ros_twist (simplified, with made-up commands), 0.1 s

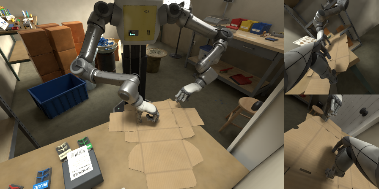R 629 -41 16, 7 -1 -100, 21 98 0, 44, tips 12 10 132, 16 92 133, 6 47 80, -11 44 71. L 536 189 40, 9 -30 -95, -27 91 -31, 26, tips 15 -21 122, 17 -81 123, 6 -47 80, -11 -43 72. Base. Camera 1121 -199 618, -76 18 -63, 20 98 3

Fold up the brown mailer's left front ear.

right_twist: {linear: {x: 0.000, y: 0.000, z: 0.000}, angular: {x: 0.00, y: 0.00, z: 0.00}}
right_gripper: {position: 0.043}
right_thumb: {thumb_x: 0.000, thumb_y: 0.000, thumb_z: 0.000}
right_index: {index_x: 0.000, index_y: 0.000, index_z: 0.000}
right_middle: {middle_x: 0.000, middle_y: 0.000, middle_z: 0.000}
right_ring: {ring_x: 0.000, ring_y: 0.000, ring_z: 0.000}
left_twist: {linear: {x: 0.006, y: 0.001, z: -0.006}, angular: {x: 0.00, y: 0.00, z: 0.00}}
left_gripper: {position: 0.026}
left_thumb: {thumb_x: 0.000, thumb_y: 0.000, thumb_z: 0.000}
left_index: {index_x: 0.000, index_y: 0.000, index_z: 0.000}
left_middle: {middle_x: 0.000, middle_y: 0.000, middle_z: 0.000}
left_ring: {ring_x: 0.000, ring_y: 0.000, ring_z: 0.000}
cmd_vel: {linear: {x: 0.000, y: 0.000}, angular: {z: 0.00}}
